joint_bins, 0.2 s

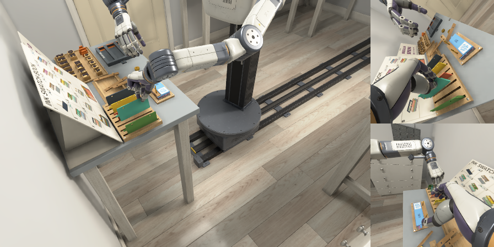R joints 92 42 -91 93 115 -41 5, 581 -40 988, -19 44 -88, 73 66 17, 74, tips 15 2 125, 21 91 126, 4 91 125, -13 92 122, -28 94 108. L joints 73 15 -45 41 90 -83 -93, 718 109 904, 28 -16 -95, 22 97 -10, 0, tips 15 -40 124, 24 -51 125, 6 -52 125, -9 -40 60, -21 -40 54. Torso joints 620. Base. Camera 1072 717 1467, -46 -51 -72, -69 72 -6

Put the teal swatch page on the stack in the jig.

127 116 129 116 131 127 127 198 128 128 128 128 128 128 128 128 128 128 128 128 128 128 128 135 129 129 126 143 118 137 0 128 128 128 128 128 128 128 128 128 128 128 127 128 128 127 129 128 128 128
